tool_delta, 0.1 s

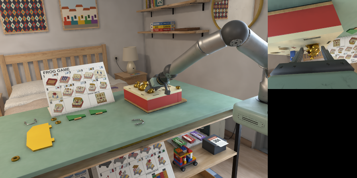R 82 381 1207, -43 62 66, -87 -8 -49, 62. Base. Camera 502, -2 29 96, 100 7 0

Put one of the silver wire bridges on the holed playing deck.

R500499486500500500500 B500500500
